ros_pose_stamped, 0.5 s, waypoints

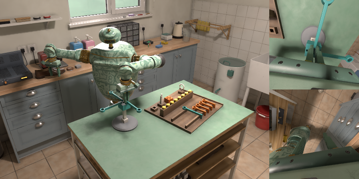R 336 -392 185, -2 0 -100, 1 -100 0, 60. L 566 292 195, 0 -1 -100, 82 -57 1, 7. Base. Camera 1688 721 904, -84 -28 -47, -31 95 -1
right_pose: {position: {x: 0.3362, y: -0.3923, z: 0.1854}, orientation: {x: -1.000, y: -0.007, z: 0.009, w: 0.002}}
right_gripper: {position: 0.0599}
left_pose: {position: {x: 0.5664, y: 0.2925, z: 0.1954}, orientation: {x: 0.887, y: 0.461, z: 0.000, w: 0.003}}
left_gripper: {position: 0.0068}
base: {forward: 0.0000, left: 0.0000, turn_left: 0.000}

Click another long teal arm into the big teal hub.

right_pose: {position: {x: 0.3361, y: -0.3922, z: 0.1854}, orientation: {x: -1.000, y: -0.007, z: 0.009, w: 0.002}}
left_pose: {position: {x: 0.5668, y: 0.2925, z: 0.1796}, orientation: {x: 0.887, y: 0.462, z: -0.001, w: -0.001}}
left_gripper: {position: 0.0238}
base: {forward: 0.0001, left: 0.0000, turn_left: 0.000}
